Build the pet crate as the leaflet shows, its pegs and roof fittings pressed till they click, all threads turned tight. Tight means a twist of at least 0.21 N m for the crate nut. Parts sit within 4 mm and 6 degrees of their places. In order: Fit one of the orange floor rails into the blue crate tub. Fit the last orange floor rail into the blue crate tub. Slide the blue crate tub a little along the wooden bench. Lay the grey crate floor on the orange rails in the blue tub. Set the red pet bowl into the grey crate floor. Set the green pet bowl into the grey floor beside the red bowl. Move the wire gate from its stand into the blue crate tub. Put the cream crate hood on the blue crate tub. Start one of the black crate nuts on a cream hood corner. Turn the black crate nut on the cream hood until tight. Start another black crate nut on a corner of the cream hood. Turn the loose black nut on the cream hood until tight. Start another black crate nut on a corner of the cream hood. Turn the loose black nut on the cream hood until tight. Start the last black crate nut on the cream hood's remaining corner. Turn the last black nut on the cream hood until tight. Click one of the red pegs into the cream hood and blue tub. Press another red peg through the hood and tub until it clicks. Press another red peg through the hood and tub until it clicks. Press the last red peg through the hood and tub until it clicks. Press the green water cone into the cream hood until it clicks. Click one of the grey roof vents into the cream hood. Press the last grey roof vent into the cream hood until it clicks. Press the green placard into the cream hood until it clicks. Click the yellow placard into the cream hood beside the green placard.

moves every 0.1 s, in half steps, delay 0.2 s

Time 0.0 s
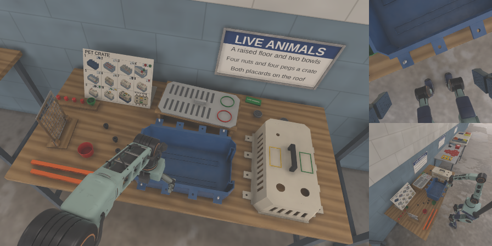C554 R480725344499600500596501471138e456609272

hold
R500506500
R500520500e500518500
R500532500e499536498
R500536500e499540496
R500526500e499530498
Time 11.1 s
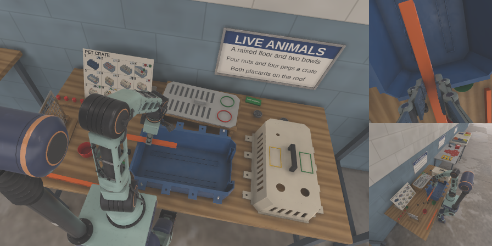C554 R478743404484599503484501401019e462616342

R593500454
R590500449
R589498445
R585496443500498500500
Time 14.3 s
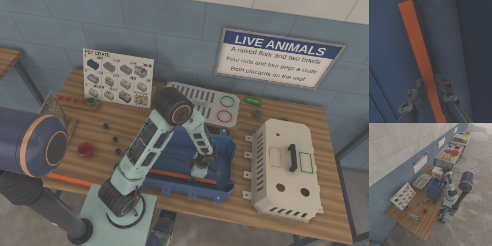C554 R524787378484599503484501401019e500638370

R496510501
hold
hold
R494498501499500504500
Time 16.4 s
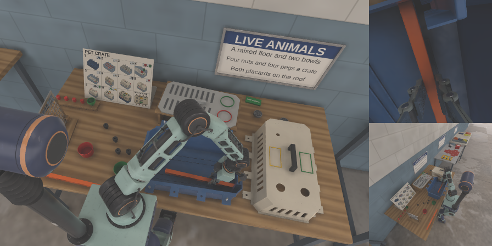C554 R553784373472596506484501401019e517651367

R512522498
R510518498
R514510497
R514508497502500498500
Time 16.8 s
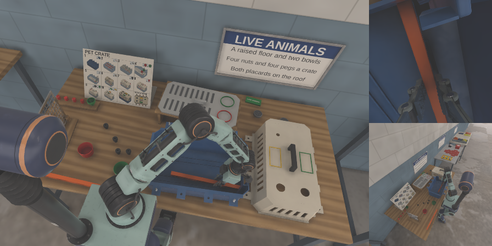C554 R556787373473596505484501401019e519653367

R512508498501500494500
R508508500501502494500
R506506501499502494500
hold
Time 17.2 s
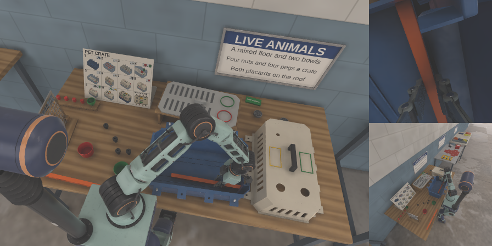C554 R557788373475597506484501401019e518652367

hold
R506506499500500498517
hold
hold
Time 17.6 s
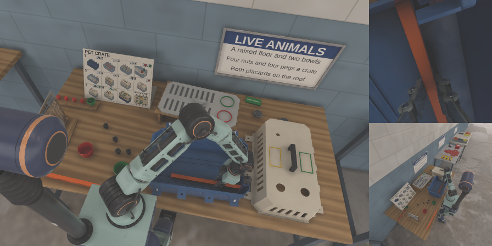C554 R557788373476597505484501401019e518653367

hold
hold
hold
R498496502499500494500
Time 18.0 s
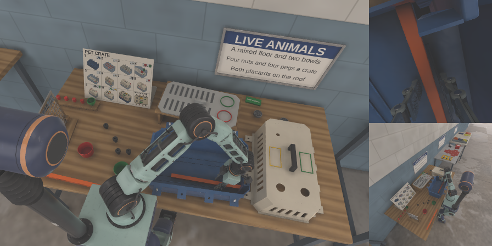C554 R558789372476597505484501401036e519653367

R496494503498500488500
R494494503497500486500
R496496501497500486500
hold
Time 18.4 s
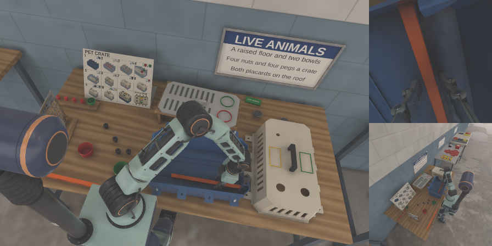C554 R557788373483598504484501401036e515649368

hold
hold
R500500502
R500500502498500500473
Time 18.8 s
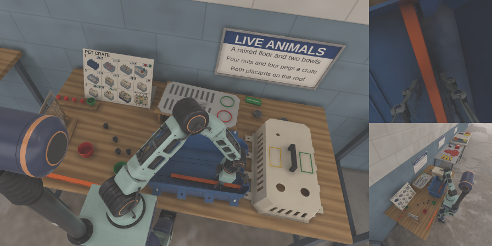C554 R557787373487599503484501401036e513648369

R500500500
hold
hold
hold
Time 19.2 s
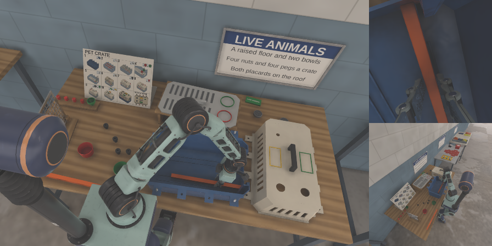C554 R557787373486599502484500401019e513648369

hold
hold
hold
R500480500
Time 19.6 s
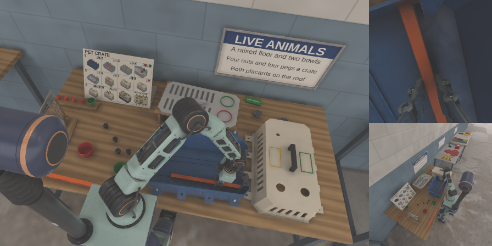C554 R557787373486599502484500401019e513648369

R498456500
R492438501
R486426501
R472418505
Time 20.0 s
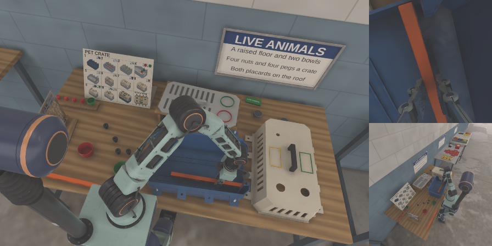C554 R556779373487599503484500401019e508643368

R460414505
R450414507
R447416508
R440424507499500504500
